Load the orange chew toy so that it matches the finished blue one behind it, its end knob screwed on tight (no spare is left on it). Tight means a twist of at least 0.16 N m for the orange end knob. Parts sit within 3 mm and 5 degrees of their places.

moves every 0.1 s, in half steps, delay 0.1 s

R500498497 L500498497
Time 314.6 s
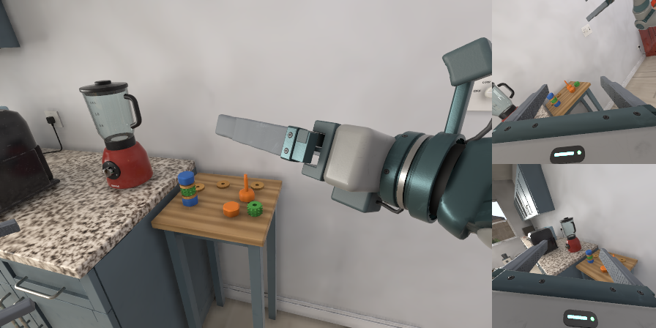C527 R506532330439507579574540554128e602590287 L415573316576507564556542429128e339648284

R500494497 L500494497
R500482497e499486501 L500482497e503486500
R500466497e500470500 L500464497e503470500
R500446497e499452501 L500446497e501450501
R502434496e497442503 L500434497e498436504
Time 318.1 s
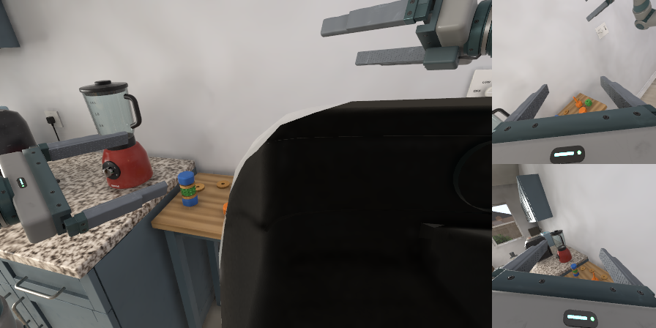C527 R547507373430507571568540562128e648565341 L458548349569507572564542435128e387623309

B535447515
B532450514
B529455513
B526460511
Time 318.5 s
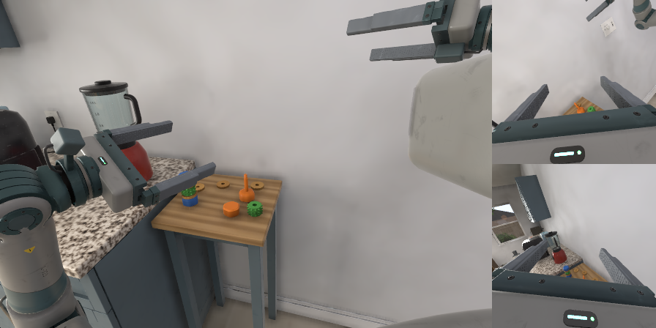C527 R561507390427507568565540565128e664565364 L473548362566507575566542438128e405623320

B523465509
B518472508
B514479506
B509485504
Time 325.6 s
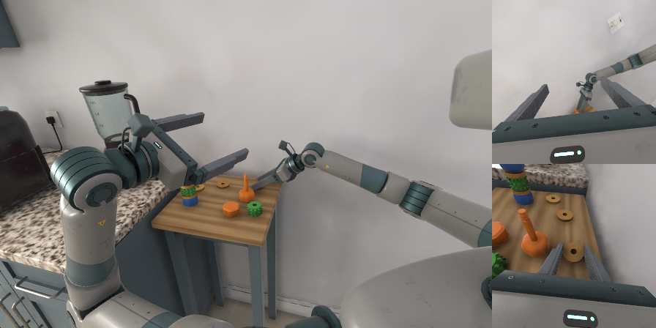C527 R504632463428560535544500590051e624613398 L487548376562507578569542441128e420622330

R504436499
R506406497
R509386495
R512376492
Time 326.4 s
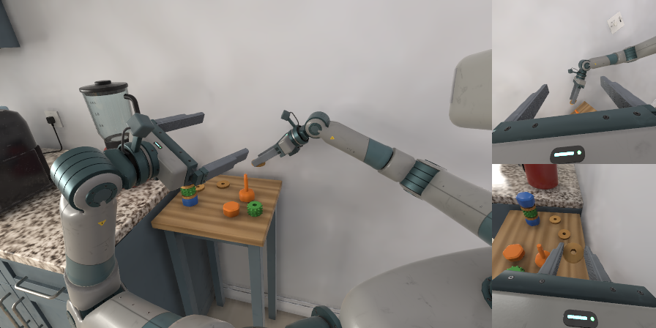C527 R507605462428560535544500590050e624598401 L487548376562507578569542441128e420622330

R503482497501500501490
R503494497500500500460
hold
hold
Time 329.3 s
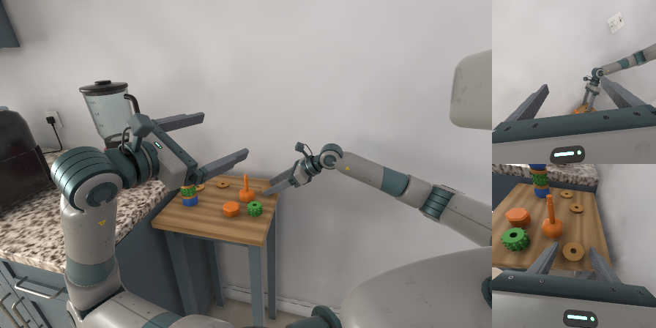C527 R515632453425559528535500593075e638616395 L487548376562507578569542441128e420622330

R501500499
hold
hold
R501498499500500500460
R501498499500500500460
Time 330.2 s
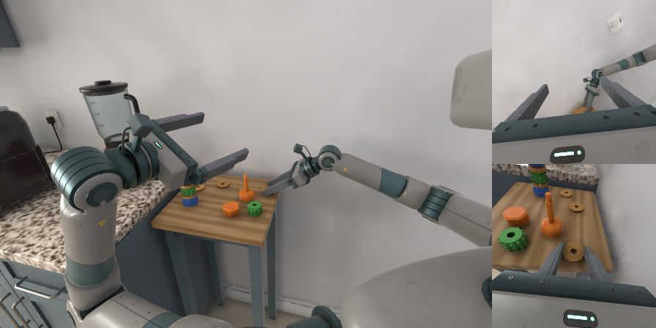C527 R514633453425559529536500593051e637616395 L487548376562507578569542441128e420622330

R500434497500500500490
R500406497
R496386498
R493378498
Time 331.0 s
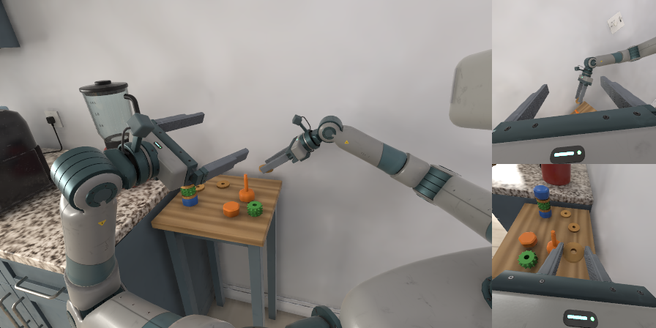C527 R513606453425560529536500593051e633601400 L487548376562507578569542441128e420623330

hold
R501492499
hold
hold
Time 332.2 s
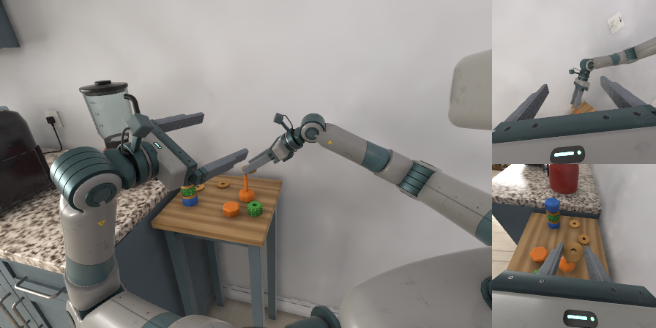C527 R497604445425560529536500593051e621599401 L487548376562507578569542441128e420622330

R497536494
R502544496
R503556497
R501570499
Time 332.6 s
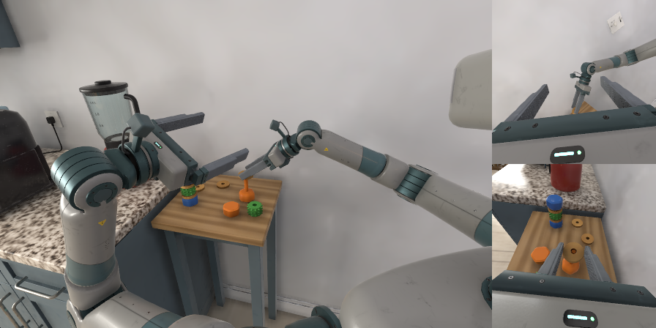C527 R494609443425559529536500593051e620602401 L487548376562507578569542441128e420622330

R503572500
R503564500
R504542499
R503524497500500500519
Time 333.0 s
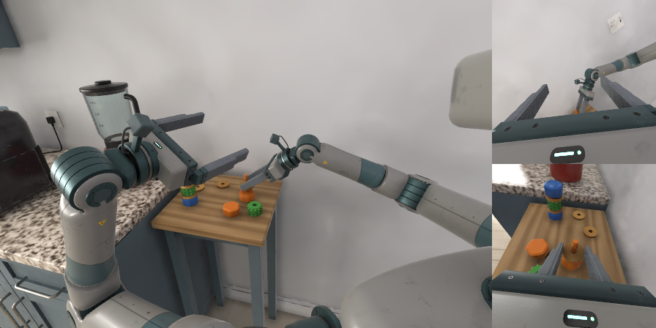C527 R494621443425559529536500593051e621609399 L487548376562507578569542441128e420622330

hold
hold
hold
hold
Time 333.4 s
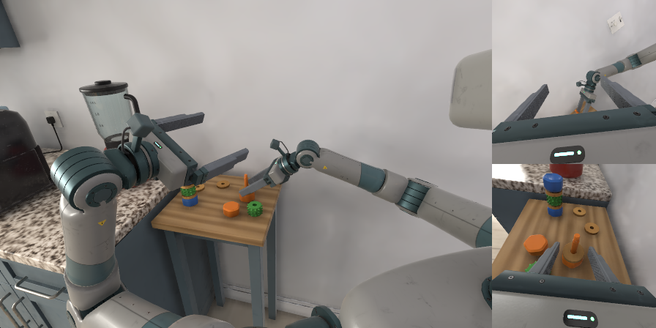C527 R494624443425559529536500593070e621611398 L487548376562507578569542441128e420622330

hold
R522484488
R540470473500502500503
R557462441501506499500
R559468408500508497503
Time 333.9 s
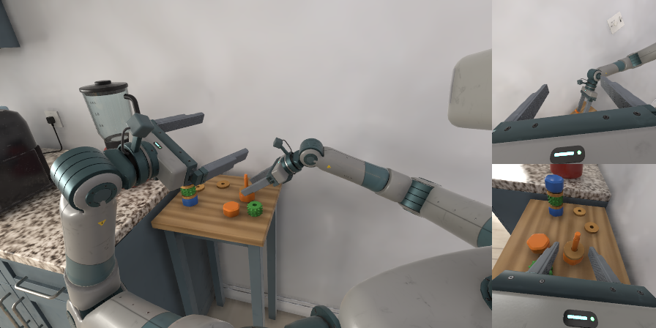C527 R498621441425559529536500593073e624611398 L487548376562507578569542441128e420622330

R547486387500510497500
R531508385497512497500
R505538415497510497500
R486558453
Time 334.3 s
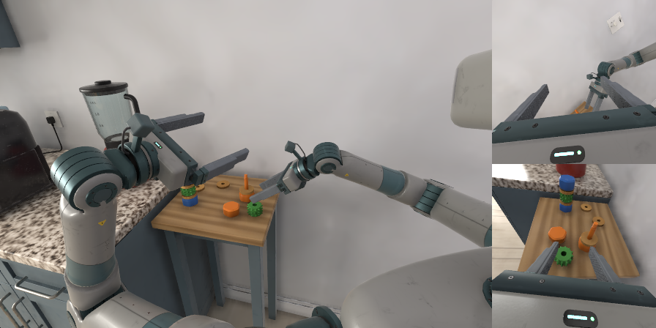C527 R505620424428560534542500591075e631612397 L487548376562507578569542441128e420623330

R475566485
R473562501e482534490
R482542504e489520494
hold
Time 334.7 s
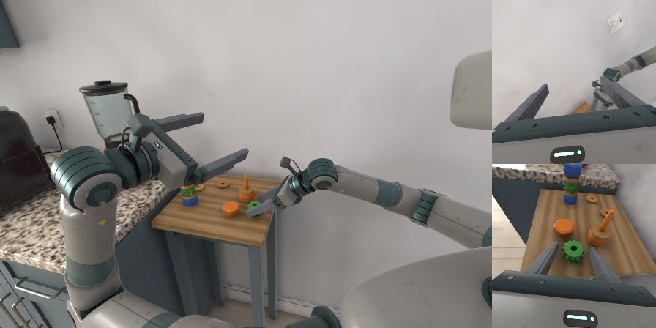C527 R501630421429561534544500590075e628618395 L487548376562507578569542441128e420623330

hold
hold
hold
R503498497500500500460
R503498497500500500460
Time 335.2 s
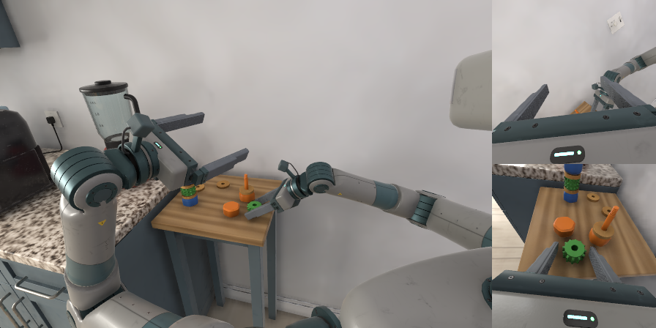C527 R500632421429561534543500590075e628619395 L487548376562507578569542441128e420622330

R503498497500500500460
R503498500500500500460
R503494500500500500490
R503476500500502500490
R501452499501500501490
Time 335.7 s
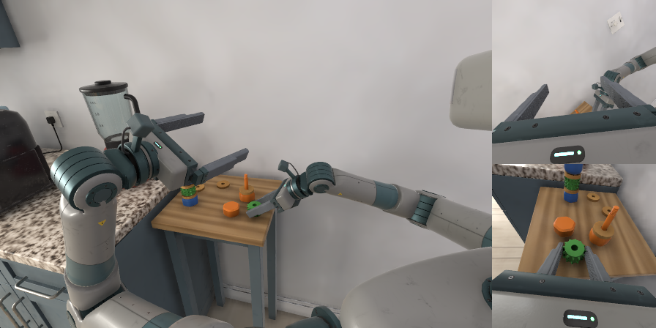C527 R500632421429561534543500590052e628619395 L487548376562507578569542441128e420622330

R499420499501500501500
R499396501
R497380503
R497380503
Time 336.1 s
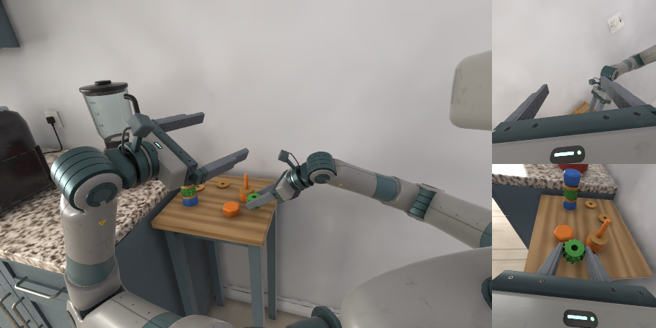C527 R500624422429561535544500590052e626613397 L487548376562507578569542441128e420622330

R496398501
R499422501
R499450501
hold
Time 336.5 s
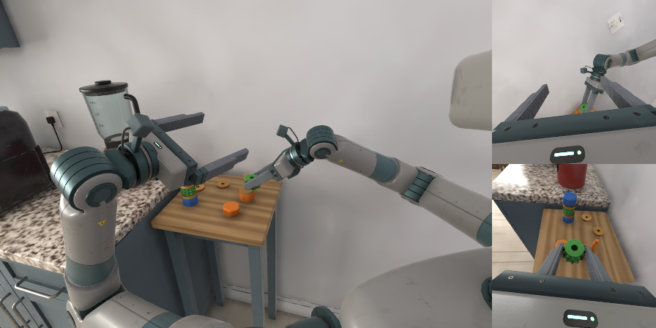C527 R499605422429561535544500590052e623602401 L487548376562507578569542441128e420622330

hold
hold
hold
R497500523
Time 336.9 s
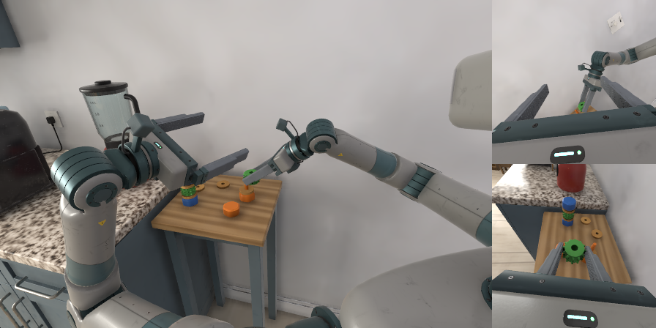C527 R499602423429561535544500590052e622600401 L487548376562507578569542441128e420622330

R490502551
R482506583
R477508601
R480506593
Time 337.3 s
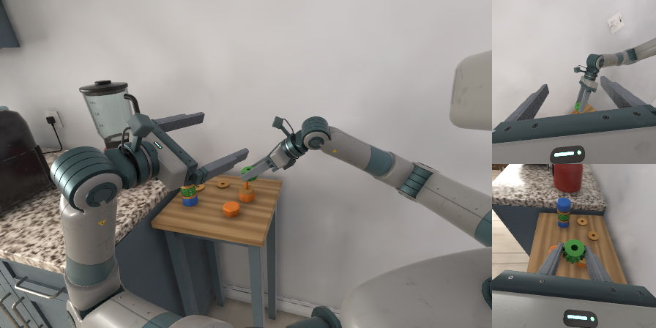C527 R497602432429561534543500590052e620600401 L487548376562507578569542441128e420622330

R485506572
R492512541
R498522518
R501532504
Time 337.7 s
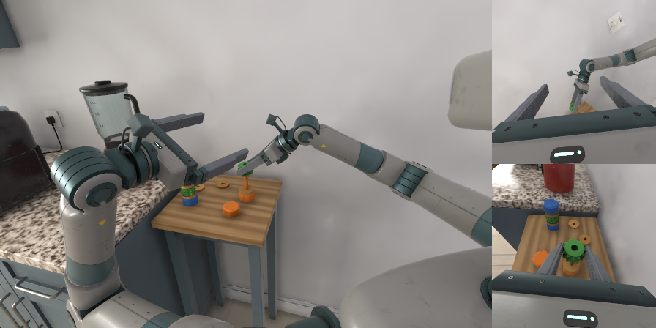C527 R494604443429561534543500590052e617599401 L487548376562507578569542441128e420622330

R503538500
R503548500
R501560499
R501560499
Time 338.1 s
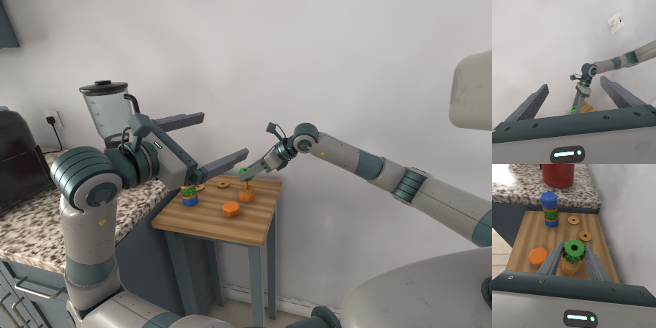C527 R494612444429561535544500590052e617603400 L487548376562507578569542441128e420622330

R503552497
R503536497
R503520497500500500518
hold
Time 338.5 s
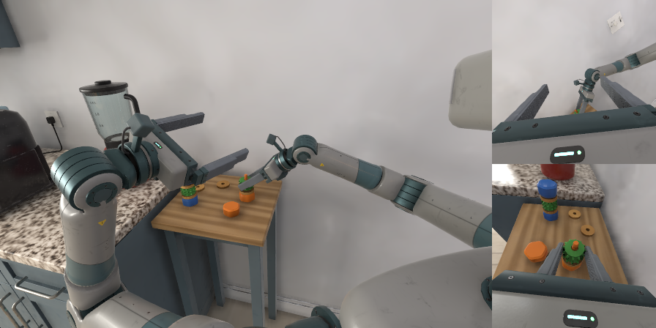C527 R494620443429561535544500590053e618609399 L487548376562507578569542441128e420622330

hold
R501500499
hold
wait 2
R520482489 L497510520496496501497
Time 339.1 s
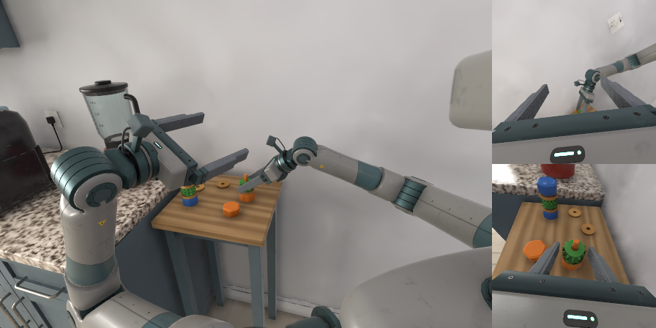C527 R494621443429561535544500590070e618610399 L487548376562507578569542441128e420622330

R543464479500500500503 L490524545489490503491
R573442469501498501500e566474503 L481544579479484504500
R593428462501496504500 L477560601473478503494
R607420456503494506500 L480580613467472503500
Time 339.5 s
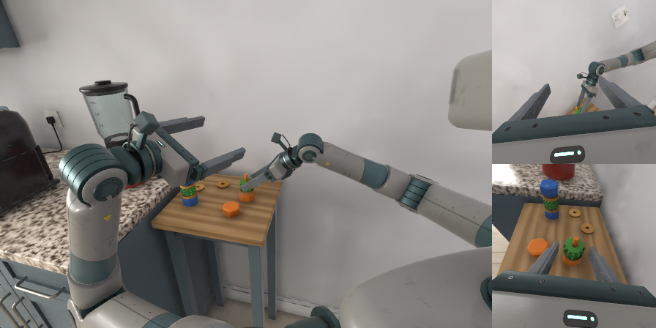C527 R499616441429561535544500590073e623608399 L485551382559512580571539442119e420623331

R614418455503490509505 L484594614465468503494e521512519
R616418457503490509500 L487602611462466503500e525512526
R613420459503490509500 L487604609460466502493e530510532
R596432464503490506500 L486602610462464500500
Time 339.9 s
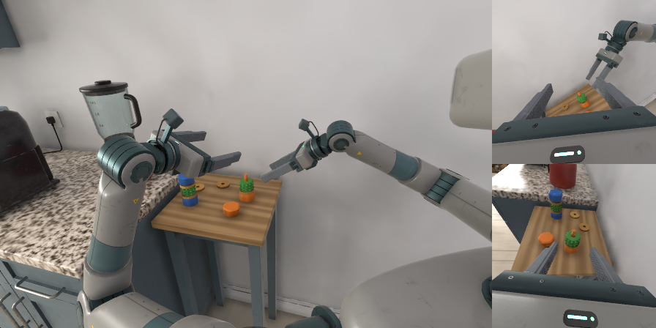C527 R517604435425557533540500592078e641604398 L482565401546528584579530447107e423624333

R574446471501492504500 L483598613463464499494
R544468480 L480596615463464499500
R523482489500498503503 L477596615463462496494
R509494495500498500500 L478594614463462496500
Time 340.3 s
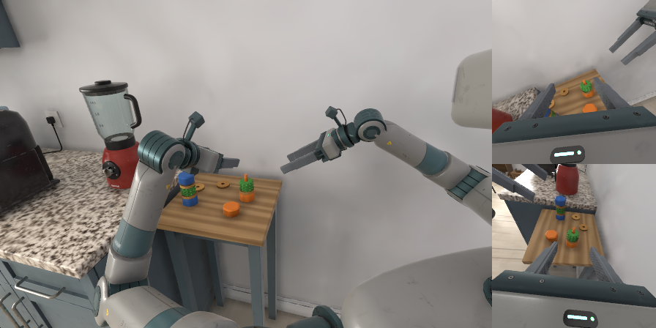C527 R529595430422555531537500593078e654601395 L480580417532544584588520456094e428625339

L479592611465462495494e531478545
L480590610466462493500e534474548
L479588608468460495494e540472551
L482586606469462493500e537462551
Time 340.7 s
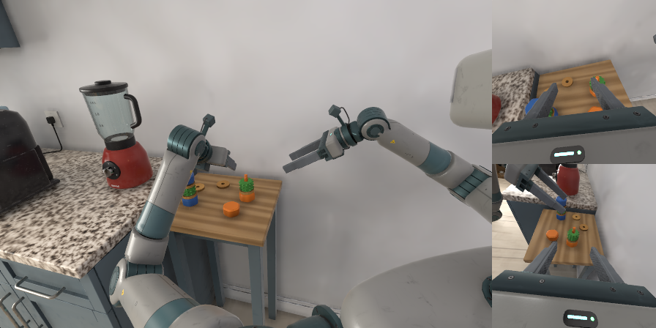C527 R531594430422555530536500593081e655600394 L475597439515562577596508474082e434622346

L482582600469462493500e542464551
L484566582475468494500e541468546
L488550561482476495500
L495528535
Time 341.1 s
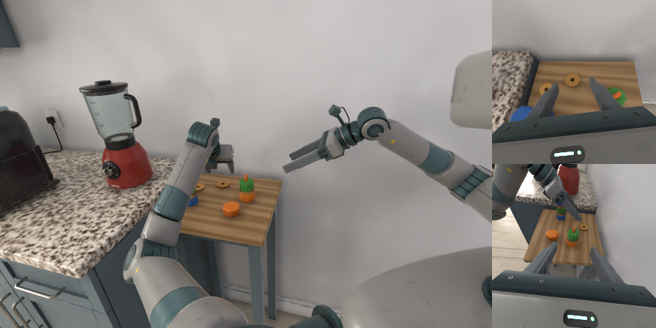C527 R531594430422555530536500593081e655600394 L472611455503575566600501493076e440616355

L498512516496492498497
hold
hold
hold
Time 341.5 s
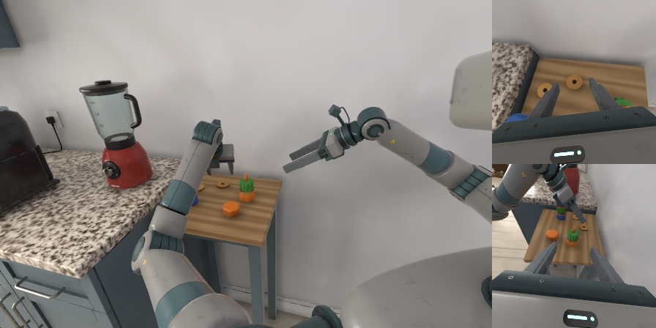C527 R531594430422555530536500593081e655600394 L471615460500578563600500500073e443615358

hold
R500498497
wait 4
L500496497
R499498499
L500494497
L500496497
R500498497
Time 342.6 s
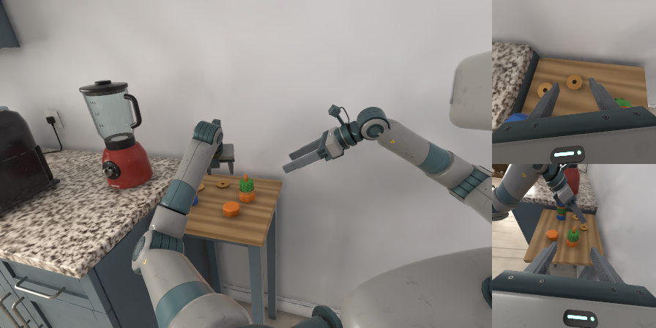C527 R531594430422555530536500593081e655600394 L471615460500578563600500500073e443615358

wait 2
L500514506
L500530517
L499548525
L499556531
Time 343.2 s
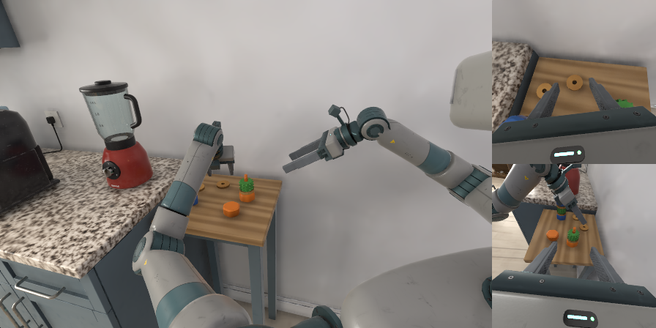C527 R531594429422555530536500593081e655600395 L471618462500578563600500500073e443616357

L501562533
L501560533
L501554530
L501546524
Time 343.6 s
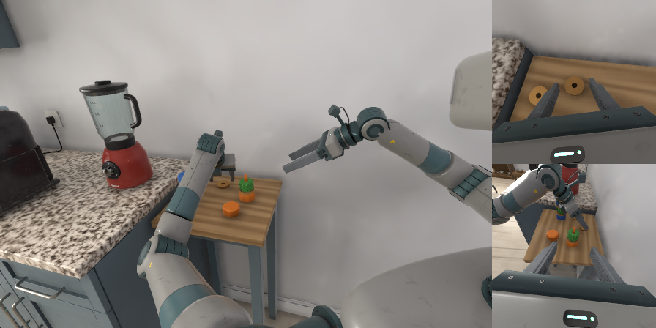C527 R531594430422555530536500593081e655600395 L471628467500578562600500500073e445619357

L501530516
hold
hold
hold
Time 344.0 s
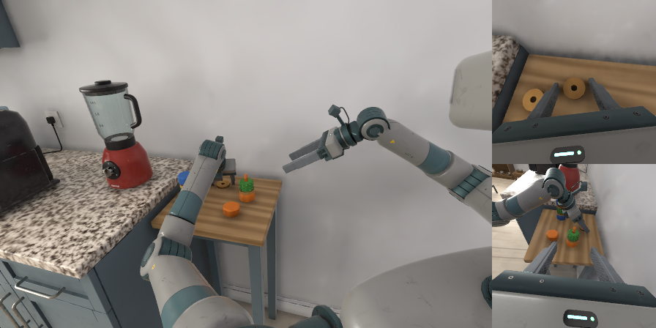C527 R531594430422555530536500593081e655600395 L471633470500578562600500500073e447621357

hold
L500498497501500501460
L500498497501500501460
L500498497500500500460
L499498499500500500490
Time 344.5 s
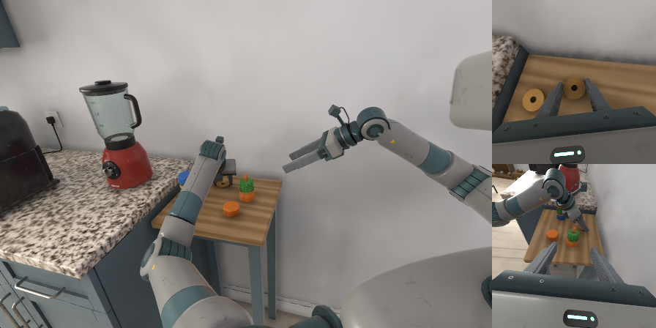C527 R531594430422555530536500593081e655600394 L471633470500578563600500500053e447621357

L500486497500500500490
L501464499500500500490
L510434490500502500500
L526406481500504500500e511460523
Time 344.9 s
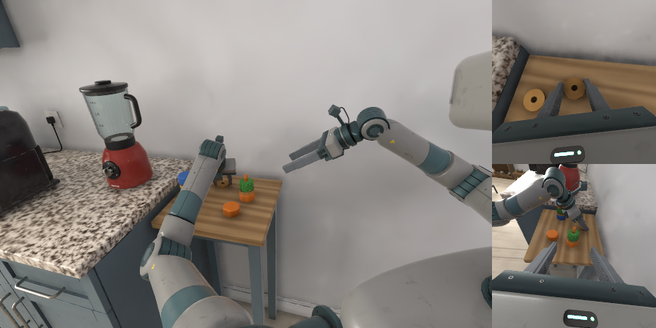C527 R531594430422555530536500593081e655600394 L471632470500578563600500500051e447620358

L546398464500506500500
L568400450500508500500
L580412439500510500500e498456516
L587418434500512500500e493450513
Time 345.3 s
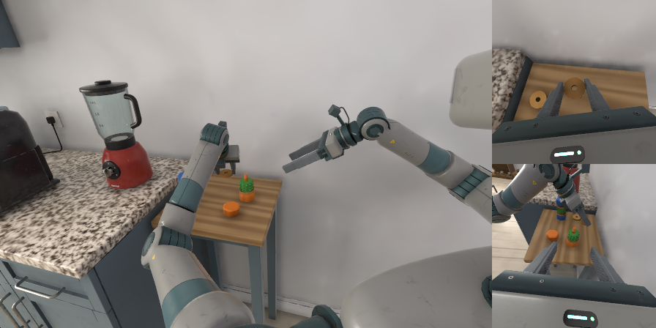C527 R531594430422555530536500593081e655600394 L477617466501578563600500497051e448614361

L580430439499512499500e484442509
L565446449499510499500e488450508
L545464463
L525480479
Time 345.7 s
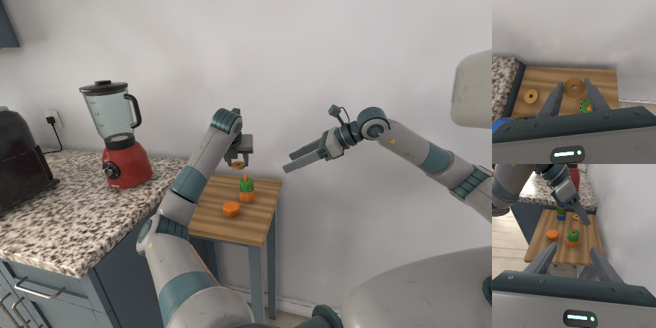C527 R531594429422554530536500593081e655600394 L490605456505577563600500492051e446606362

hold
L504496496500502500500
hold
hold
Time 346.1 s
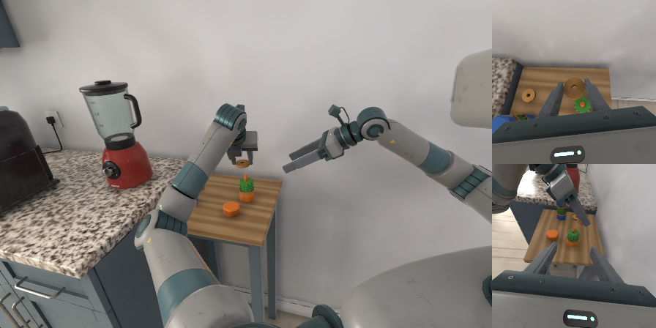C527 R531594430422555530536500593081e655600394 L493602454506578563600500490051e446604363

L506504475e486500491
L511508454e469496482
L514512442
L513512447
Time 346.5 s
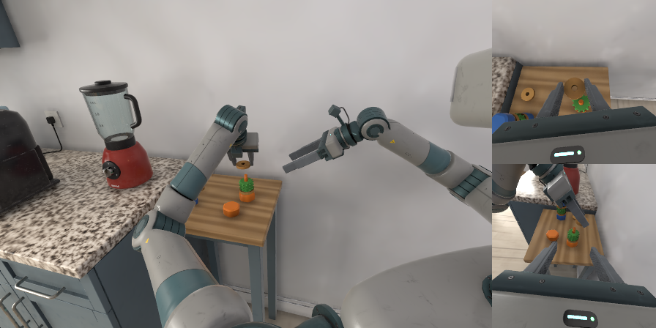C527 R531594430422555530536500593081e655600394 L494603451506577563599500490051e444604362

L510518463
L505526479
L502530490
L502530496
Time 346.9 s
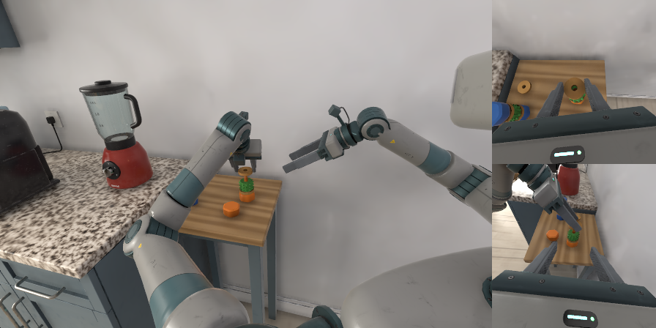C527 R531594430422555530536500593081e655600394 L496606445506577563599500490051e440606359

L500530497
L501528499
L501522499
L500514497500500500519
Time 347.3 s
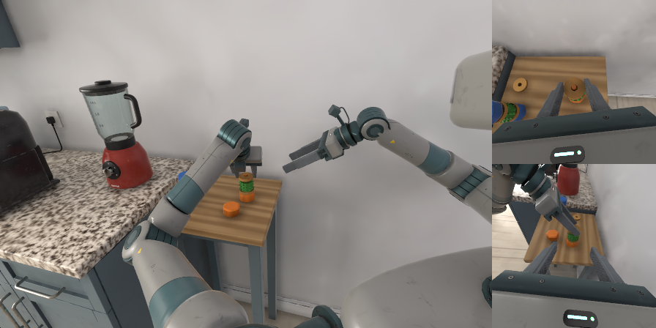C527 R531594430422555530536500593081e655600394 L496612444506578563599500490051e440609358

L500508497
hold
hold
hold
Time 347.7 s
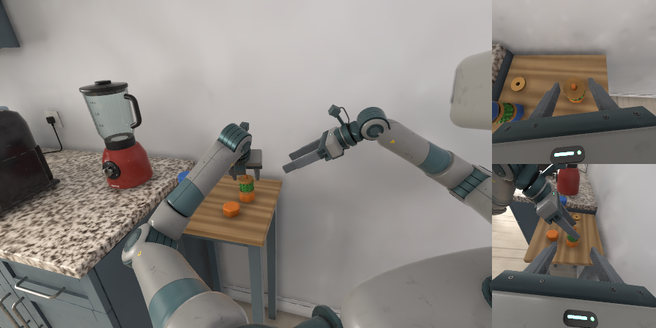C527 R531594430422555530536500593081e655600395 L496614444506578563599500490070e440610357

hold
L500474489
L498450477499502501500
L494422462494508508500e474420505
R497500497 L487416449487518515503e456378497
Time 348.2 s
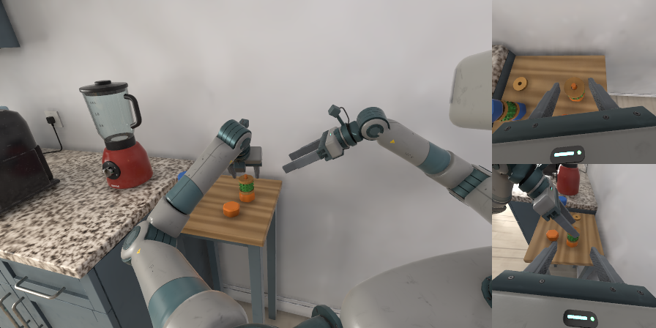C527 R531594430422555530536500593081e655600394 L496609443507578562599501489070e439608357

R487512501 L478444441475534526500e451362489
R471528508 L472486441465548533500e455376482
R450550517 L469522447457560536500e468394484
R434570524e463528507 L466544452454564536500e482422490
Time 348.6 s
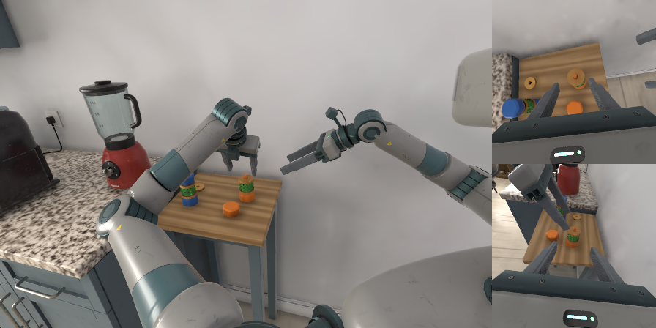C527 R528596430422554530536500593081e653601395 L493602434505587550594513469073e432589356

R423580526e438548507 L466552455452568531500e493436496
R421584528 L467554454453570526503e503442500
R422588525 L470552454454570521500e504444502
R427584525 L470548457456568517500e510452505
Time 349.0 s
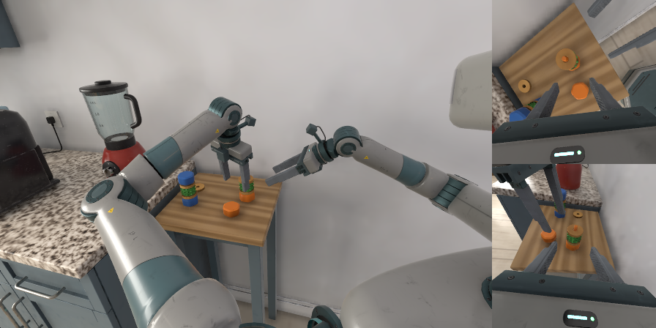C527 R516610435422555530535500594081e644608396 L487611427503597523572514432076e430576354

R440568521 L476538463463556510500e514460509
R456554514 L481530471471542508500e514476509
R473530509 L489516483483526502500
R487512504
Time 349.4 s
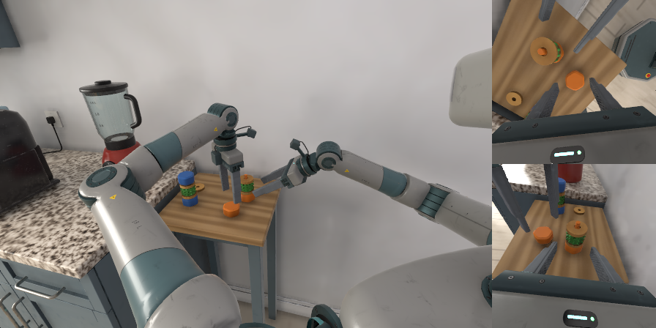C527 R506621439422555530535500593081e635615396 L483618421500600502547502412076e431569355

hold
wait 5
L503500497
hold
hold
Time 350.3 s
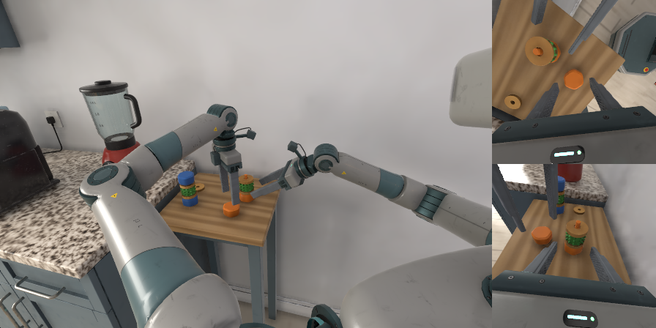C527 R505622439422555530536500593081e633616395 L483618421501600500544500410076e431569355

L501498499
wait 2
R487510504 L501516499
R473522509 L501536499
R457536516 L499556499
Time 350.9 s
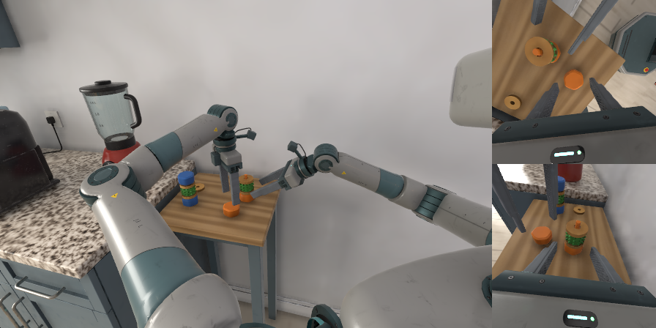C527 R505622439422554530536500593081e633616396 L483619421501600500544500410076e431569355

R450542520 L499564499
R451540518 L499562499
R459534514 L500552497
R473520509 L500534497
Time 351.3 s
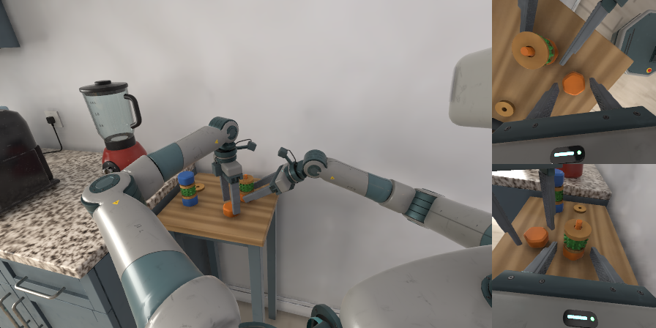C527 R497629442422555530535500593081e626619395 L483629421501600500544500410076e430574355

hold
L501504499
hold
hold
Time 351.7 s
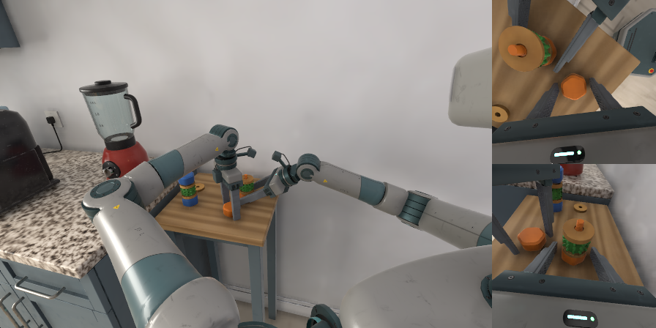C527 R493632444422555530536500593081e622620395 L483633421501600500544500410076e430577354

R501498499500500500460 L501498499499500501460
R500498497500500500460 L501498499499500501460
R500498497500500500460 L501498499500500500460
R503498497500500500490 L501498499501500501490
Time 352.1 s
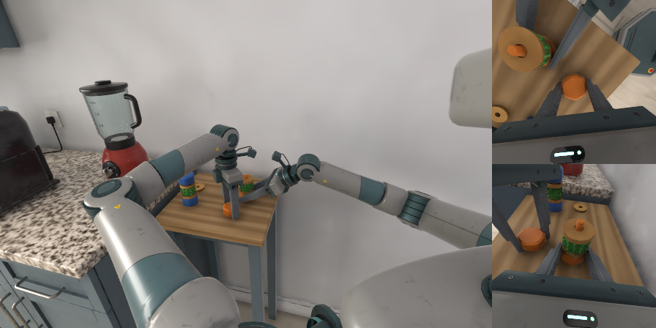C527 R493632444422555530536500593056e622620395 L483633421500600499544499410057e430577355

R503498497500500500490 L501488499501490501490
R503498497500500500490 L501472499500472500490
L503446497500446500500
L503422497500418500500
